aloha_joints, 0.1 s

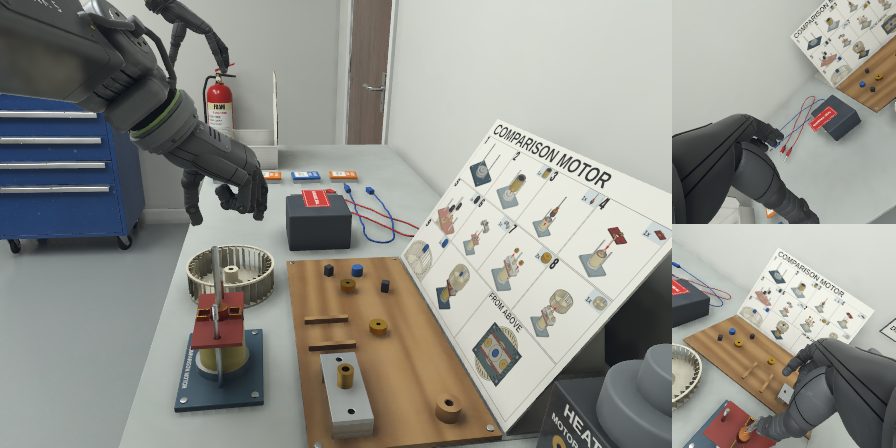R joints 123 43 -112 129 71 -59 93, 456 -64 1062, -1 23 -97, 100 9 1, 36, tips 13 5 105, 13 72 105, 5 37 62, -9 34 56, -18 33 50. L joints 43 115 -20 118 107 -67 19, 383 420 1169, 0 0 -100, -100 0 0, 81, tips 13 10 103, 18 -89 104, 3 -90 105, -11 -90 102, -24 -88 86. Torso joints 705. Base. Camera 487 -562 1266, 16 90 -40, 99 -16 4
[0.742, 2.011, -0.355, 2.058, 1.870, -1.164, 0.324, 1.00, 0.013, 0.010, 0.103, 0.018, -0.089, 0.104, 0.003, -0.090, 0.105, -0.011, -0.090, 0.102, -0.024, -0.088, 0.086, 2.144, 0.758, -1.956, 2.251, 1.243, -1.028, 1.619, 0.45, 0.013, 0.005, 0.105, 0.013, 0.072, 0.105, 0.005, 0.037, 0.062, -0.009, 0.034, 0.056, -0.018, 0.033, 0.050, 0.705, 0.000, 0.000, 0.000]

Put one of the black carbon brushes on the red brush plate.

[0.740, 2.009, -0.354, 2.057, 1.870, -1.165, 0.324, 1.00, 0.013, 0.010, 0.103, 0.018, -0.089, 0.104, 0.003, -0.090, 0.105, -0.011, -0.090, 0.102, -0.024, -0.088, 0.086, 2.109, 0.626, -1.970, 2.089, 1.279, -0.990, 1.388, 0.25, 0.013, 0.017, 0.105, 0.013, 0.059, 0.105, 0.005, 0.037, 0.062, -0.009, 0.034, 0.056, -0.018, 0.033, 0.051, 0.704, 0.000, 0.000, 0.000]
